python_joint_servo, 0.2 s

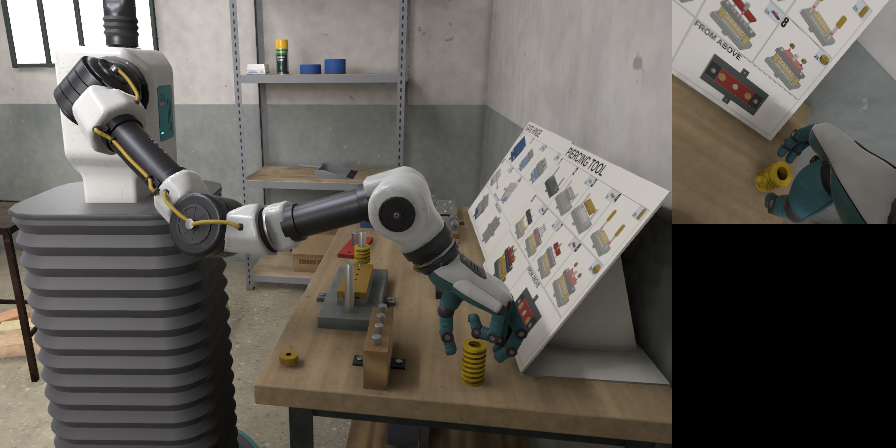R joints 46 27 63 24 -72 -5, 628 -474 52, 0 0 -100, 99 -14 0, 47, tips 15 16 125, 24 78 125, 7 78 125, -10 40 66, -21 39 59. Torso joints 333. Base. Camera 458 -1104 411, -2 96 -28, 100 2 -1
arm.servo_j([0.811, 0.479, 1.093, 0.411, -1.253, -0.088])
arm.gripper.move(0.047)
arm.move_thumb(0.015, 0.016, 0.125)
arm.move_index(0.024, 0.078, 0.125)
arm.move_middle(0.007, 0.078, 0.125)
arm.move_ring(-0.010, 0.040, 0.066)
arm.move_little(-0.021, 0.039, 0.059)
torso.move(0.333)
base.move(0.000, 0.000, 0.000)

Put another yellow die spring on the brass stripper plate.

arm.gripper.move(0.037)
arm.move_thumb(0.015, 0.022, 0.125)
arm.move_index(0.024, 0.073, 0.125)
arm.move_middle(0.007, 0.073, 0.125)
